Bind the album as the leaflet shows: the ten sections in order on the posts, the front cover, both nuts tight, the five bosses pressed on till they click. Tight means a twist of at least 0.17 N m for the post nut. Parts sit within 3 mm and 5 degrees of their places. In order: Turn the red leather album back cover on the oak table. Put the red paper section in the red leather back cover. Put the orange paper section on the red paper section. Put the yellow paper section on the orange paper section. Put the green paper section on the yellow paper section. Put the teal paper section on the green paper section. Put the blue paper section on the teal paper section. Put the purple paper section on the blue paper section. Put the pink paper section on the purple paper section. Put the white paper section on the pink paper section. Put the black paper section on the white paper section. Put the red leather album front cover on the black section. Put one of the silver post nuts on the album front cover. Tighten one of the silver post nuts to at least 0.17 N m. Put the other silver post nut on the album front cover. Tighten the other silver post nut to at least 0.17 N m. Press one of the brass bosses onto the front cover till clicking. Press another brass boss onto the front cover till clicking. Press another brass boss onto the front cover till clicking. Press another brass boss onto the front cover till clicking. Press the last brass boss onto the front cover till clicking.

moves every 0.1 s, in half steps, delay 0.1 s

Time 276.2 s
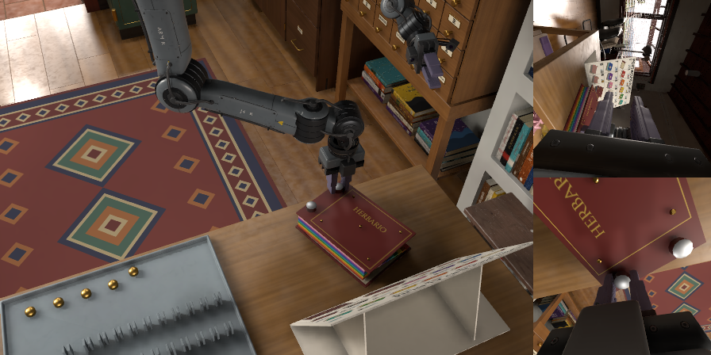C547 R538753472500600500401500489024e450682485 L600713524508508401491401491029e575642633

R500500500500556500500
R499500502500520500500
R500500500500504500504
hold
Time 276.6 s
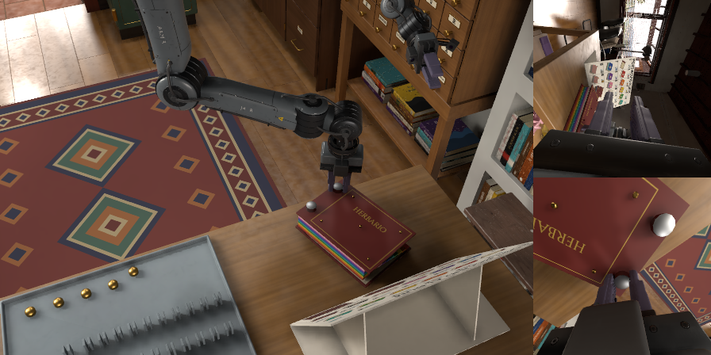C547 R538753472500600500401500513023e450682487 L600713524508508401491401491029e575642633

hold
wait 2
R500500500500502500516
hold
hold
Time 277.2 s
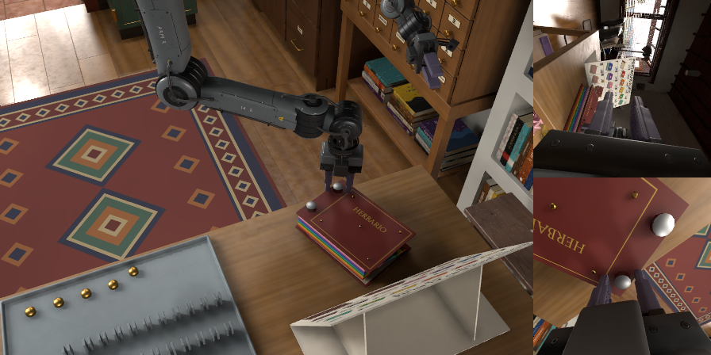C547 R538753472500600500401500514039e450682487 L600713524508508401491401491029e575642633

hold
R500500500500490500500
R500500500500454500500
R500500500500418500500
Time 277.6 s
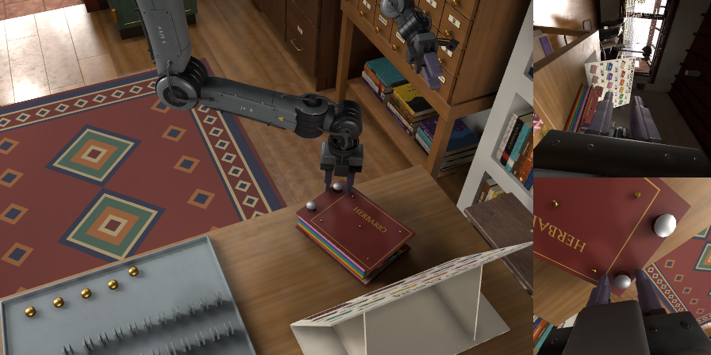C547 R538753472500600500400500506039e450682487 L600713524508508401491401491029e575642633

R500500500500402500500
R500500500500400500500
R501500498500402500500
R501500498500412500500
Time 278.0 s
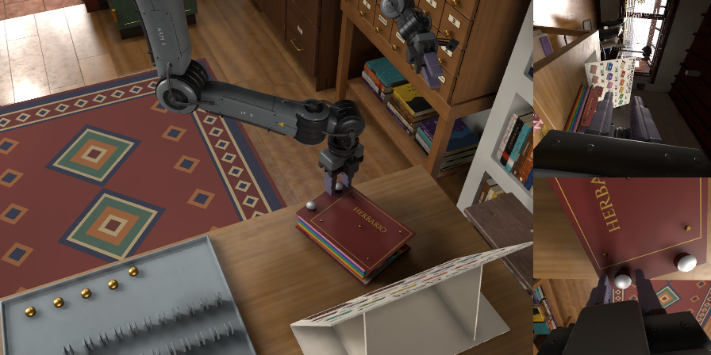C547 R538753472500600500428500431039e451682482 L600713524508508401491401491029e575642633

R500500500500448500500
R500500500502484501500
hold
hold
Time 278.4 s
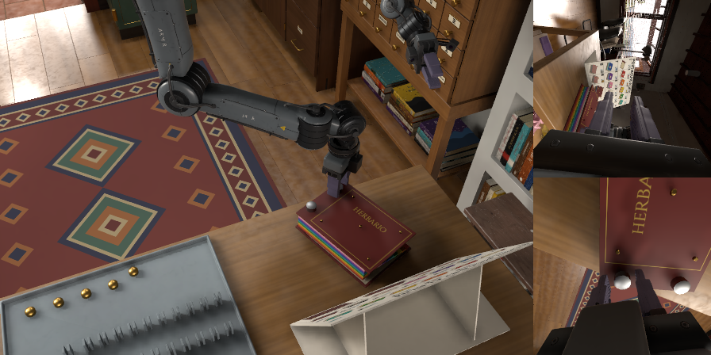C547 R538753472500600500446500416039e451682481 L600713524508508401491401491029e575642633

R500500500500500500477
hold
hold
hold
hold
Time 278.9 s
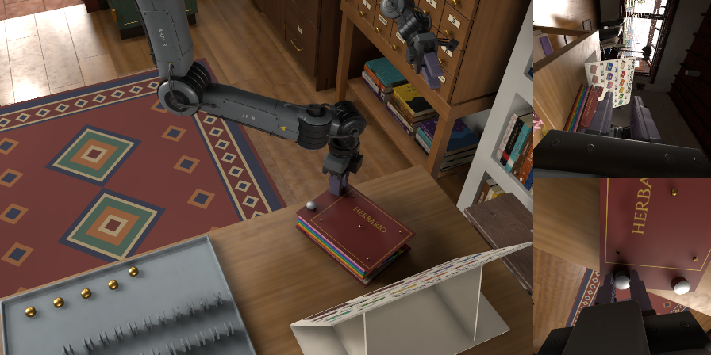C547 R538753472500600500446500416024e452682481 L600713524508508401491401491029e575642633

hold
R500498500500510500500
R500498500500548500490
R500498500500588500500
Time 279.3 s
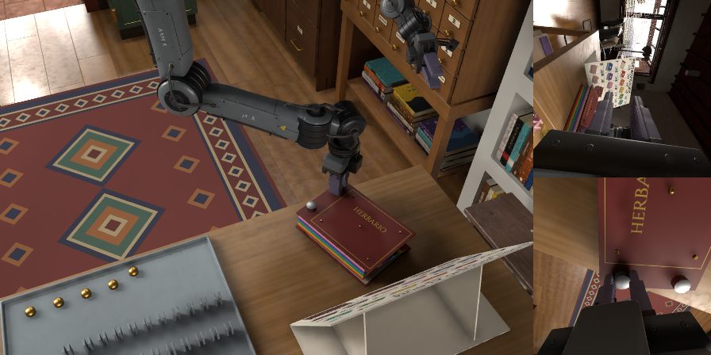C547 R538753472500600500440500420024e451682482 L600713524508508401491401491029e575642633

R499498502500604500500
R499500502498594499500
R499500502500556500500
R500500500500520500500
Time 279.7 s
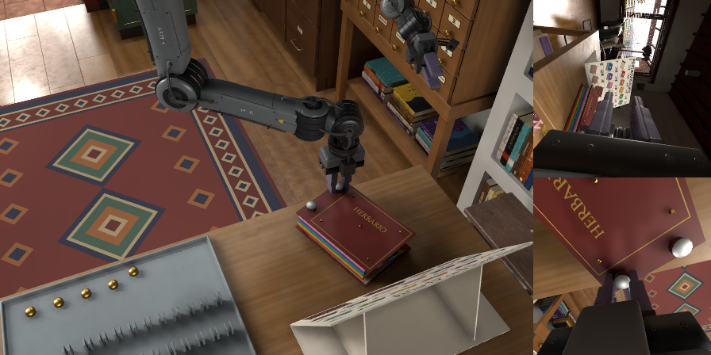C547 R538753472500600500403500475024e450682485 L600713524508508401491401491029e575642633

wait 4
R500500500500502500516
hold
hold
hold
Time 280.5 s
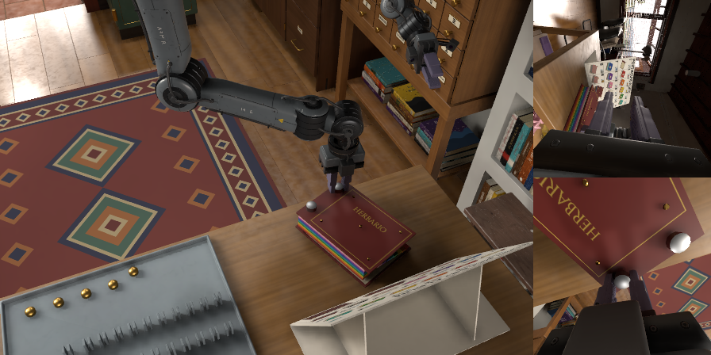C547 R538753472500600500402500478024e450682485 L600713524508508401491401491029e575642633

hold
hold
R500500500500490500500
R500500500500452500500
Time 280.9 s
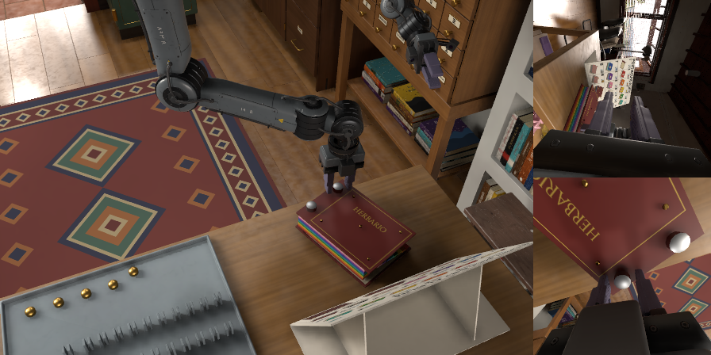C547 R538753472500600500402500478040e450682485 L600713524508508401491401491029e575642633

R500500500500414500500
R501500498500396500500e511498476
R501498498500394500500
R501500498502394501500
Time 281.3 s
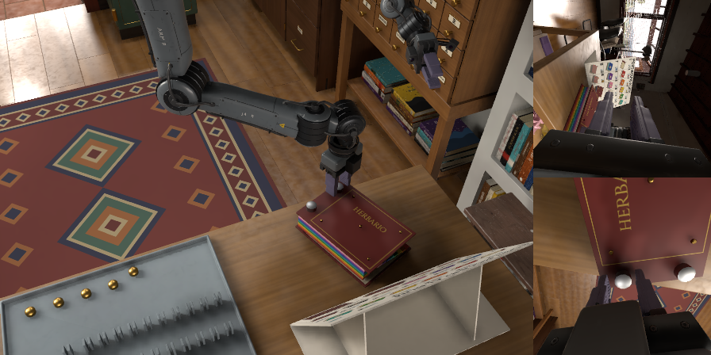C547 R538753472500600499435500424040e451682482 L600713524508508401491401491029e575642633

R500500500502394501500
R500500500500396500500
R500500500500396500500e526492459
R500500500500396500500
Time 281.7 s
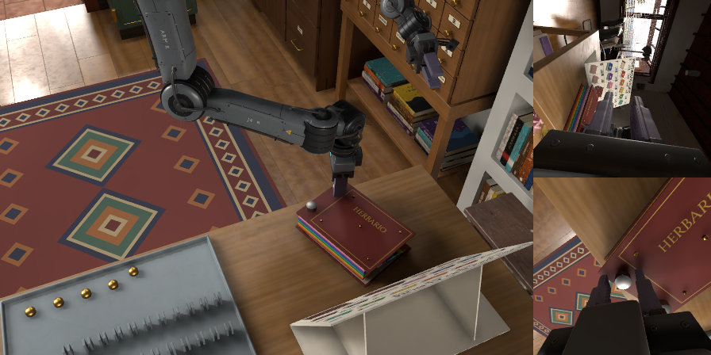C547 R538753472500600500511500401040e454681476 L600713524508508401491401491029e575642633

R501500498500396500500
R500500500501394502500
R500500500501394502500
R502500501500396500500
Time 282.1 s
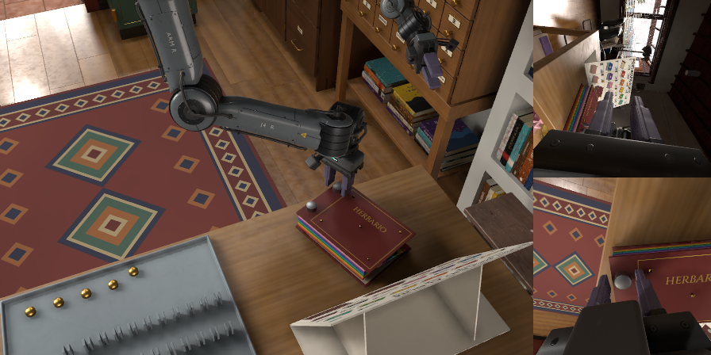C547 R538753472500600500579500439040e460678465 L600713524508508401491401491029e575642633

R499500498500396500500
R500500500500396500500
R502500501502406501500
R500500500501444502500
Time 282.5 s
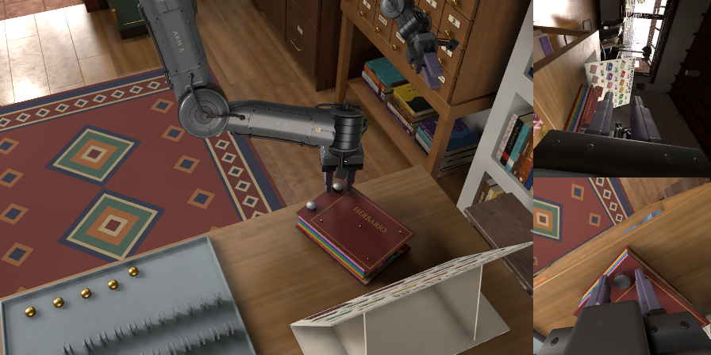C547 R538753472501600500599499514040e465672453 L600713524508508401491401491029e575642633

R498500499500482500500
hold
hold
R502500501500502500478
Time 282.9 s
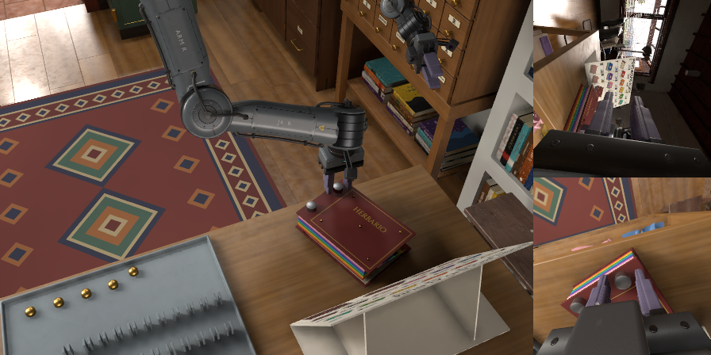C547 R537753472500600500595500530040e466671450 L600713524508508401491401491029e575642633

hold
R500500500
hold
hold
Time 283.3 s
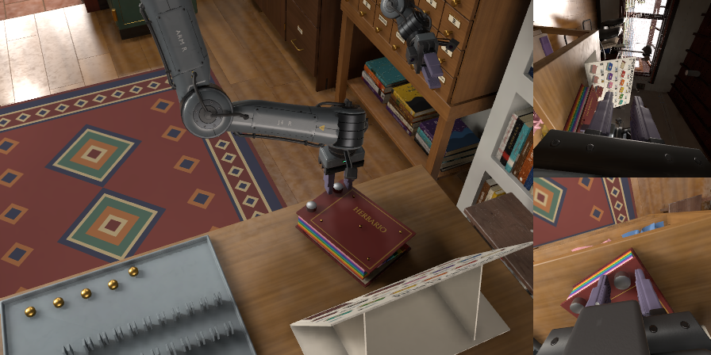C547 R538753472500600500596500529037e466671450 L600713524508508401491401491029e575642633

hold
hold
hold
R500500500500510500493
R500500500500550500504
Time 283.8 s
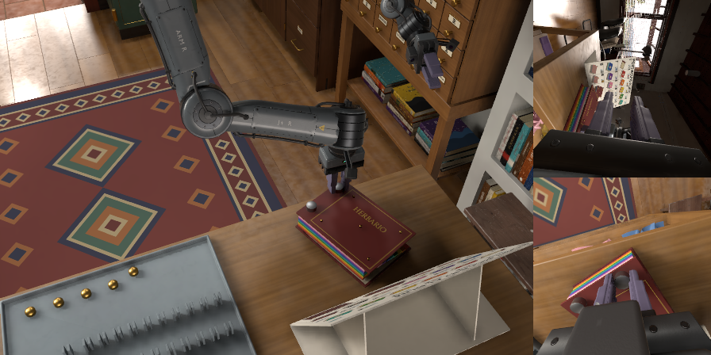C547 R538753472500600500596500527024e466671450 L600713524508508401491401491029e575642633

R500500500500590500500
R500500500500606500500e477528552
R500500500500610500500
R500500500500610500500
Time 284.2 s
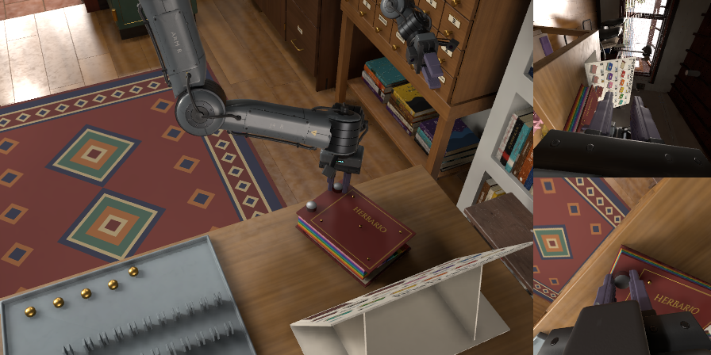C547 R538753472500600501589500455024e462676460 L600713524508508401491401491029e575642633

R501500498500610500500
R500500500500610500500
R500500500499608502500
R500500500499610502500
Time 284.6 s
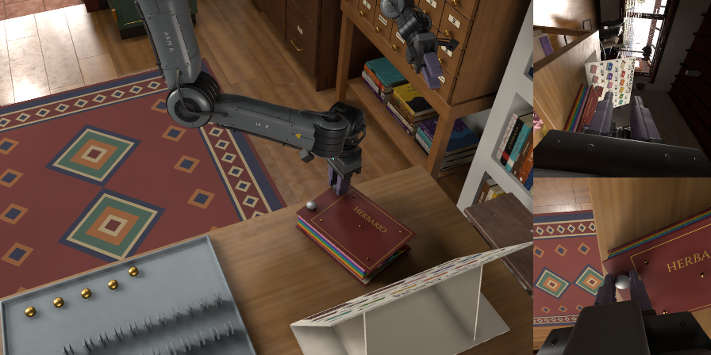C547 R538753472501600500538500407024e458679469 L600713524508508401491401491029e575642633

R500500500500610500500
R500500500500608500500
R500500500500610500500
R502498501500610500500
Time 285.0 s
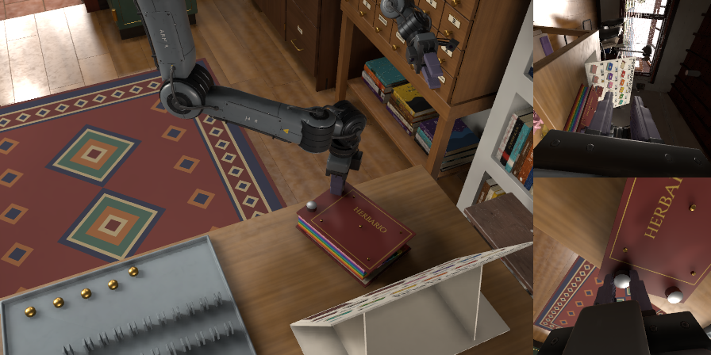C547 R537753472500600500448500414024e452682481 L600713524508508401491401491029e575642633

R500498500501598498500
R501498498498558499500
R501500498498520499500
hold
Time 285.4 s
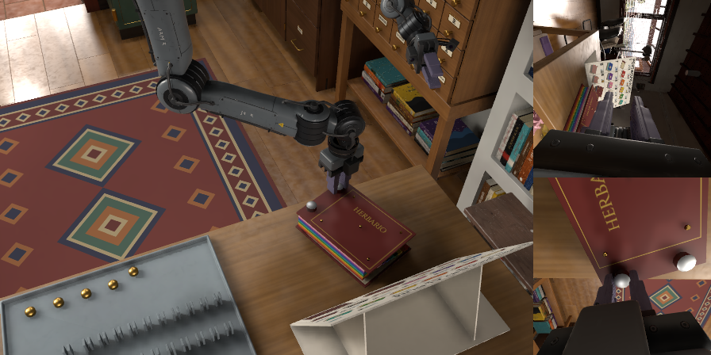C547 R537753472500600501415500447024e450682484 L600713524508508401491401491029e575642633

hold
R501500498500500500516
hold
hold
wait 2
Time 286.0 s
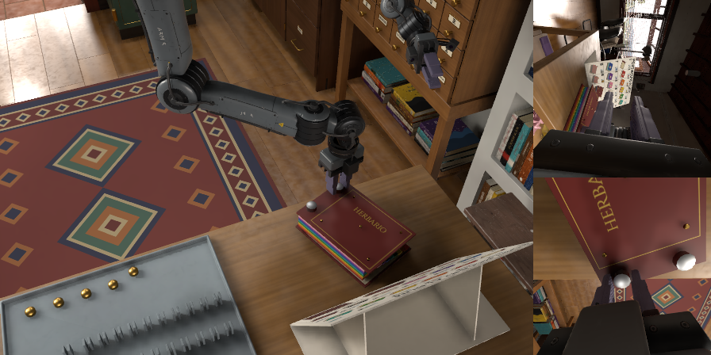C547 R537753472500600501415500447036e450682484 L600713524508508401491401491029e575642633

hold
R500500500500490500500
R500500500500452500500
R502500501500416500500
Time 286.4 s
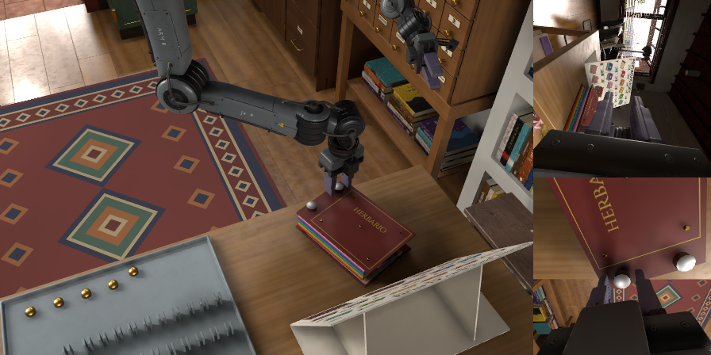C547 R538753472500600500420500441039e451682483 L600713524508508401491401491029e575642633

R501500498500402500500
R501500498500398500500e517494469
R500500500500398500500
R500500500500400500500
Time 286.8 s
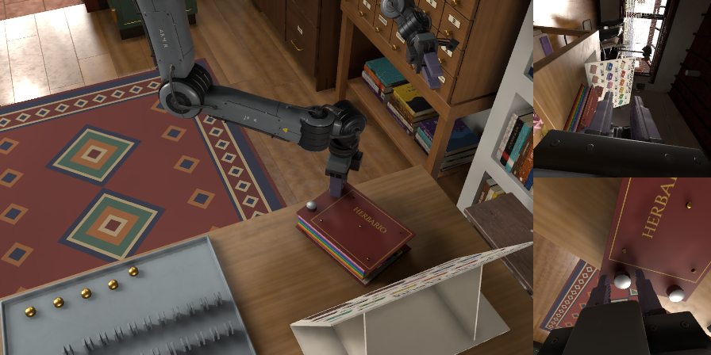C547 R538753472500600500472500404039e453681478 L600713524508508401491401491029e575642633

R500500500500400500500
R500500500502400501500
R501500498501400502500
R500500500499400502500
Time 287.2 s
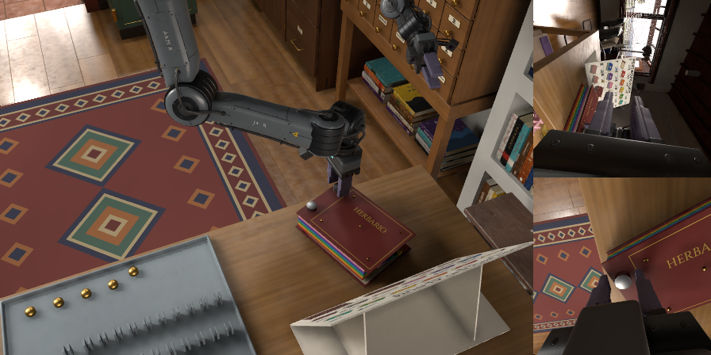C547 R538753472501600500547500412039e457679470 L600713524508508401491401491029e575642633

R500500500500400500500
R500500500502400501500
R500500500502400501500
R500500500500410500500
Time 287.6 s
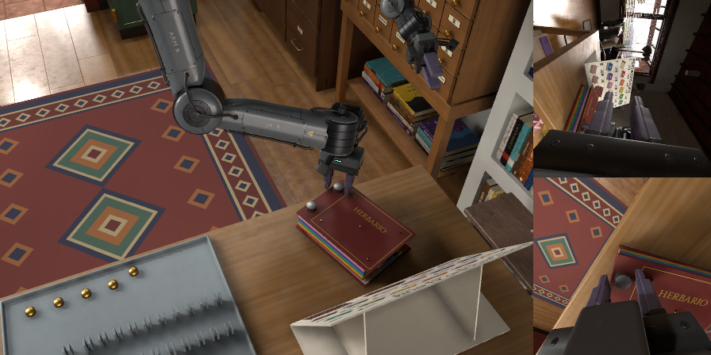C547 R538753472500600500595500470039e463675458 L600713524508508401491401491029e575642633

R500500500500448500500
R500500500502484501500
hold
hold
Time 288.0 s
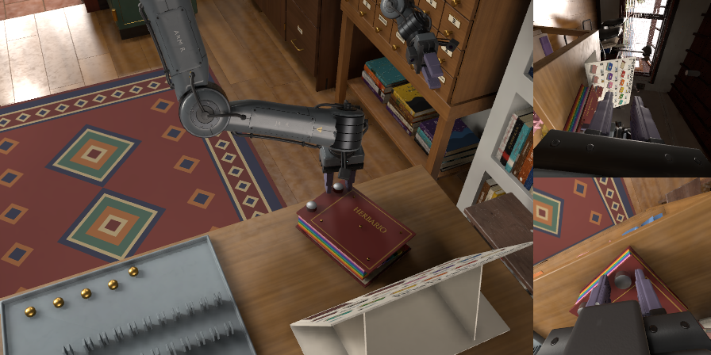C547 R538753472500600500599500513039e465672452 L600713524508508401491401491029e575642633

R500500500500500500477
hold
hold
hold
hold
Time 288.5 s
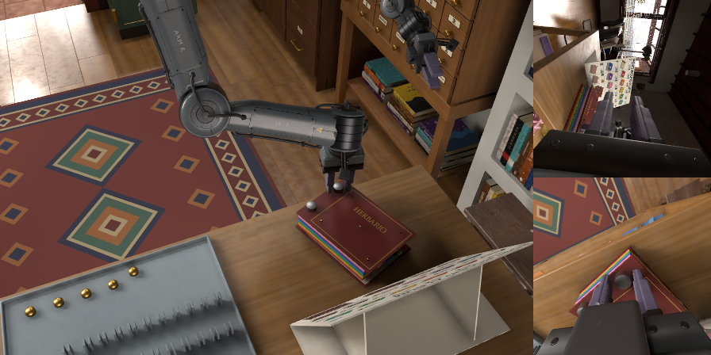C547 R538753472500600500599500513027e465672452 L600713524508508401491401491029e575642633

hold
R500500500500512500500
R500498500500550500500
R500498500500590500490
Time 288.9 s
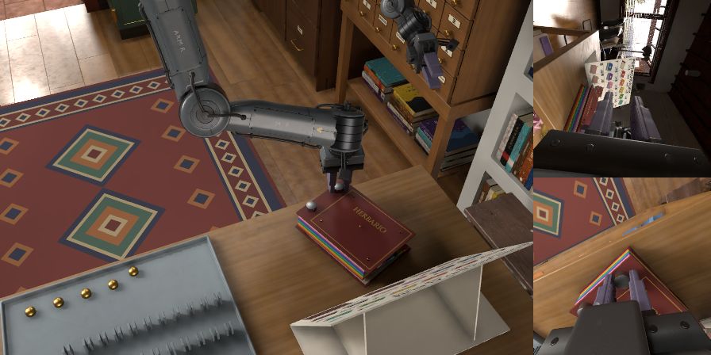C547 R538753472500600500600500510024e465672453 L600713524508508401491401491029e575642633

R502500501500608500500
R502500501498610499500
R500500500498610499500
R500500500500610500500
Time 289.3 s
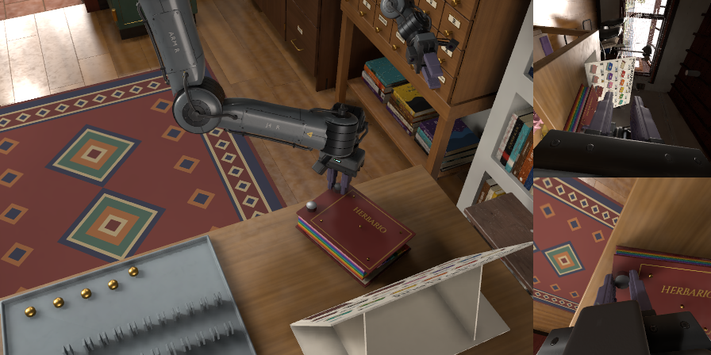C547 R538753472500600500580500440024e461677462 L600713524508508401491401491029e575642633

R500500500500610500500
R500500500500610500500
R499500502502610501500
R499500502502610501500
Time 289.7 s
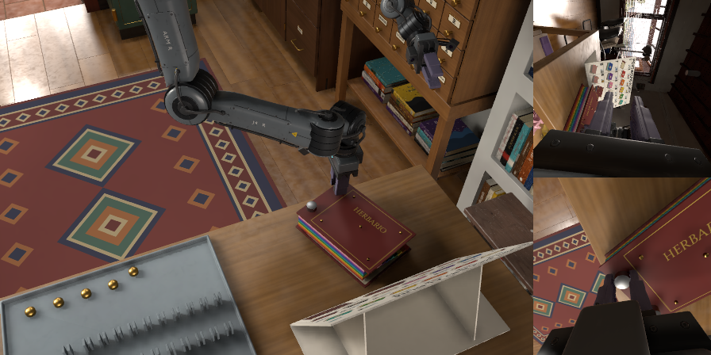C547 R538753472500600500511500401024e456680473 L600713524508508401491401491029e575642633

R499500502500610500500
R500500500500610500500
R500500500501610498500
R500500500498600499500
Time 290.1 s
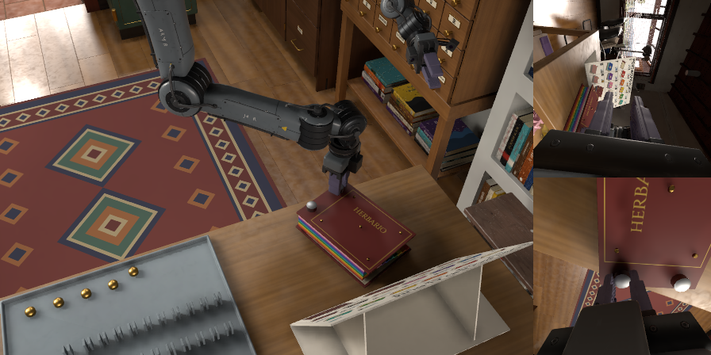C547 R538753472499600500435500424024e452682482 L600713524508508401491401491029e575642633

R500500500498560499500
hold
R501500498500506500500
hold
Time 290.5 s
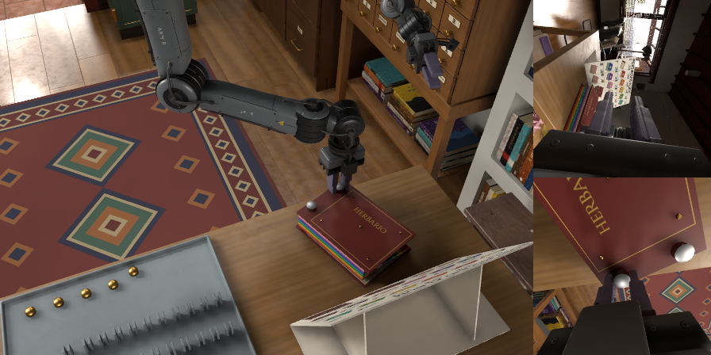C547 R538753472500600500408500461024e450682484 L600713524508508401491401491029e575642633

R499500498500502500515
R499500498500500500510
hold
hold
hold
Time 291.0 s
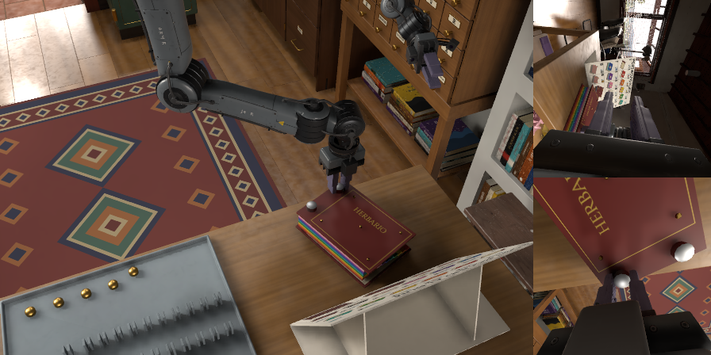C547 R538753472500600500407500462024e450682484 L600713524508508401491401491029e575642633

hold
hold
hold
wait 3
Re502500492
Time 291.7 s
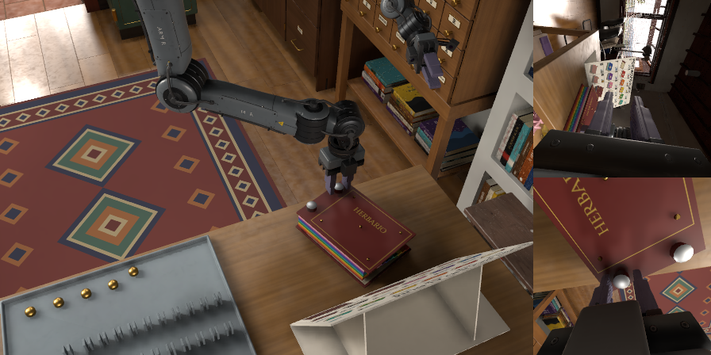C547 R538753472500600500407500462034e450682484 L600713524508508401491401491029e575642633

hold
Re506500485
R500500500
R499492498
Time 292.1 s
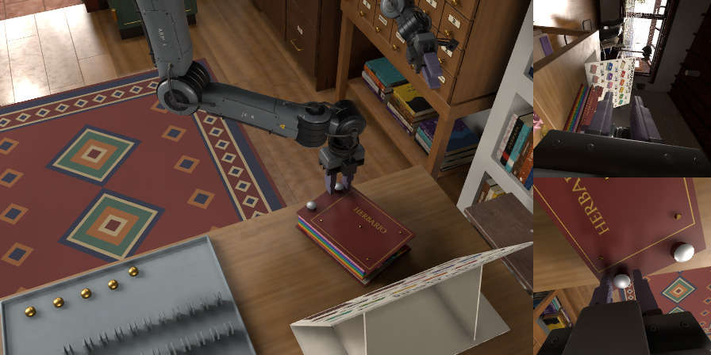C547 R538753472500600500408500462034e451682482 L600713524508508401491401491029e575642633

R496484501
R479476494
R455470481
R431476472500498500500
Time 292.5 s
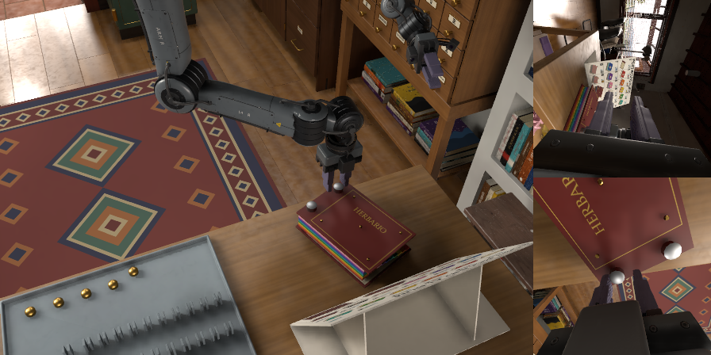C547 R533747470500600500408500462034e447682486 L601713524508508401491401491029e575642633

R410486464500496500500e439498533
R395494458500494500500
R389498452
R386500454499496502500
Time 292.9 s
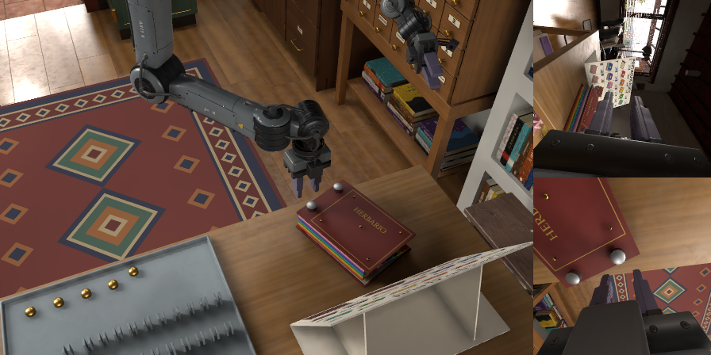C547 R514745462501600500409501459034e436682492 L600713524508508401491401491029e575642633

R386500454499494502500
R386500454500494500500
R384502453500496500500
R386502454499496502500
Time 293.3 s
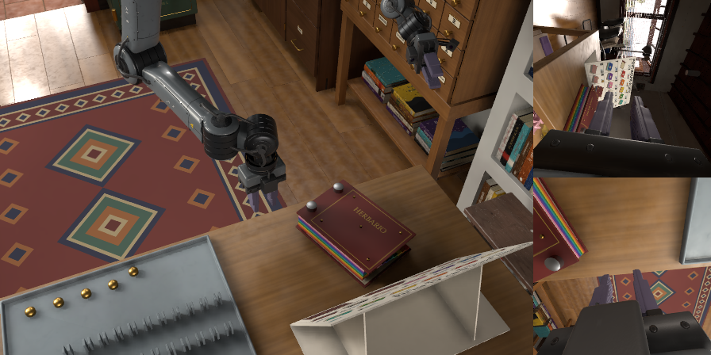C547 R489745452501600501410501456034e425678504 L600713524508508401491401491029e575642633

R387500452499496502500e516496533
R387498450498496501500e531500521
R385498449500494500500e546508515
R385500451500494500500e558512493
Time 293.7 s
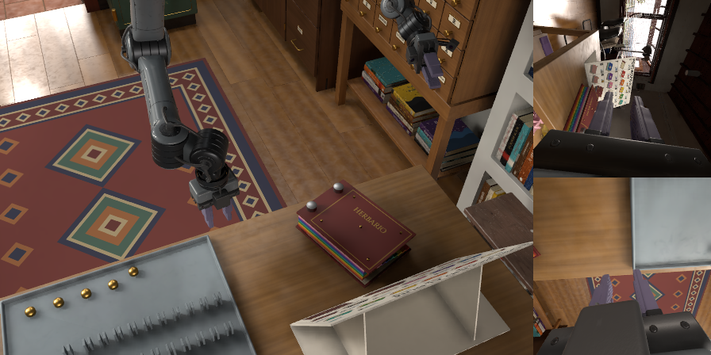C547 R460745440501600500412501452034e432677513 L600713524508508401491401491029e575642633

R387500452499496502500
R387502452499496502500e554518455
R390504455e549514449
R409516462500498500500e500508465
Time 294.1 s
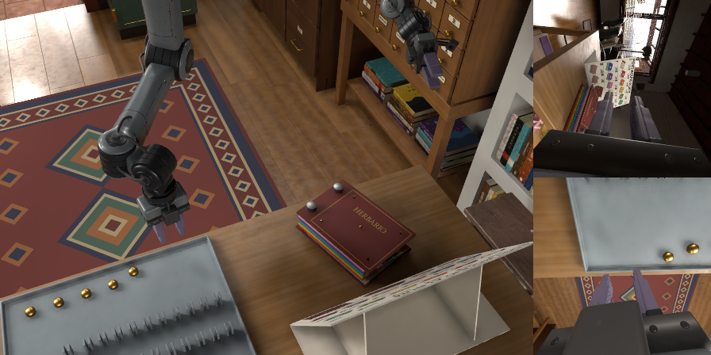C547 R438746431501600500414501449034e441680508 L600713524508508401491401491029e575642633

R424528466499496502500e438498483
R435540471e407492492
R447548473499498502500e407486492
R462542479
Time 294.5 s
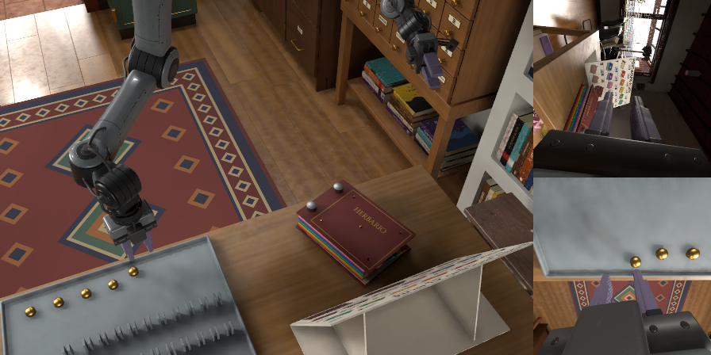C547 R422753425501600501415501447034e433680502 L600713524508508401491401491029e575642633

R475530487
R486518492
hold
hold
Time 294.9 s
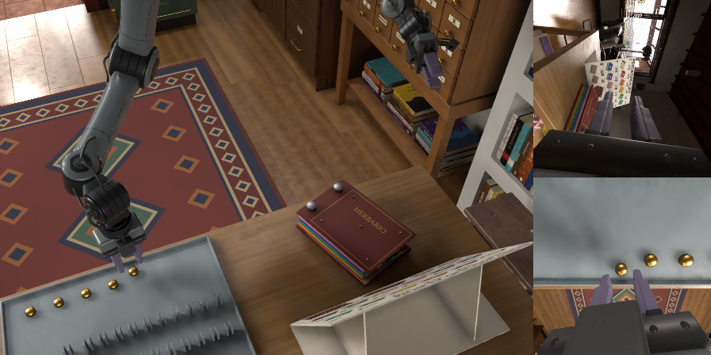C547 R417759423500600500415500447034e422678500 L600713524508508401491401491029e575642633

hold
hold
hold
R502508501
R504518501
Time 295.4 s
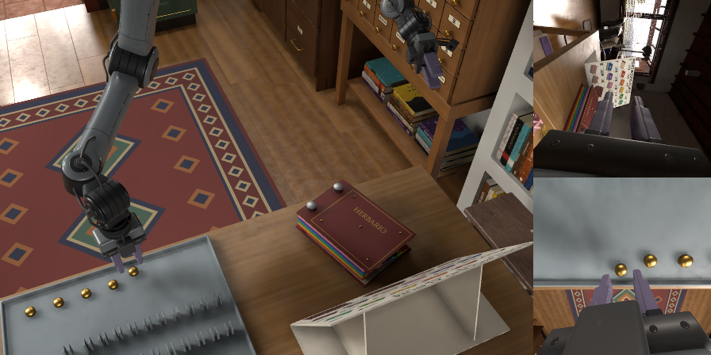C547 R417759422500600500415500447034e422678500 L600713524508508401491401491029e575642633

R501526502
R502532501
R500526500
R500516500
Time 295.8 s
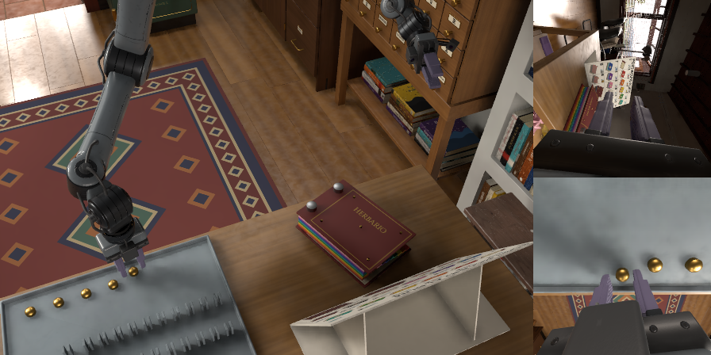C547 R417764423500600500415500447034e419677500 L600713524508508401491401491029e575642633

R500508500
hold
hold
R500500500
R500500500500500500466
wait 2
